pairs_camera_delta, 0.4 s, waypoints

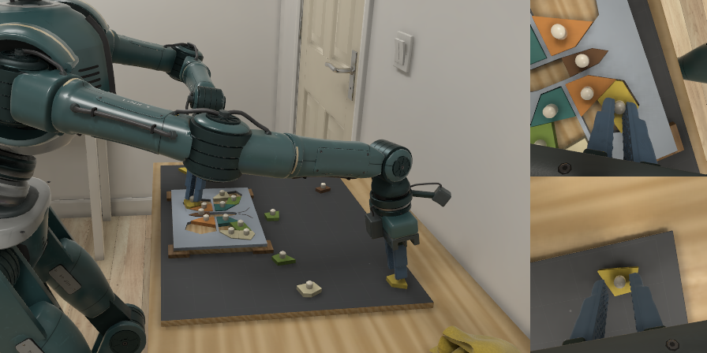R 235 161 1037, 17 89 41, 17 39 -91, 24. L -157 41 1285, -17 96 23, -90 -25 35, 11. Base. Camera 571, 4 -93 -37

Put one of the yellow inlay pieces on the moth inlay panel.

R: position x=-1 y=+9 z=+4 rotation rx=-0.1 ry=+0.1 rz=+0.0 | L: position x=-3 y=+4 z=+2 rotation rx=-2.8 ry=+0.7 rz=-2.2 grip=-11 | base forward=+0 left=+0 turn_left=+0.0
